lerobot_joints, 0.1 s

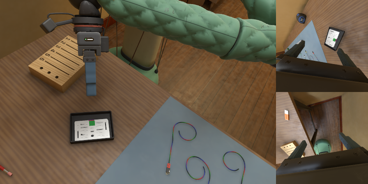R joints 64 32 -50 97 68 -116 52, 822 -169 239, 0 0 -100, 0 -100 0, 110. L joints 60 56 -68 123 35 -106 12, 726 349 157, 44 47 -76, -52 -56 -64, 110. Torso joints 737. Camera 953 579 581, -55 -25 -80, -60 79 16
{"right_j1.pos": 63.6, "right_j2.pos": 32.3, "right_j3.pos": -50.0, "right_j4.pos": 97.3, "right_j5.pos": 68.5, "right_j6.pos": -115.8, "right_j7.pos": 52.0, "right_grip.pos": 100, "left_j1.pos": 60.2, "left_j2.pos": 56.4, "left_j3.pos": -68.4, "left_j4.pos": 122.7, "left_j5.pos": 34.7, "left_j6.pos": -106.4, "left_j7.pos": 12.0, "left_grip.pos": 100, "t1.pos": 737.0}

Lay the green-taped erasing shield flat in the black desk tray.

{"done": true}
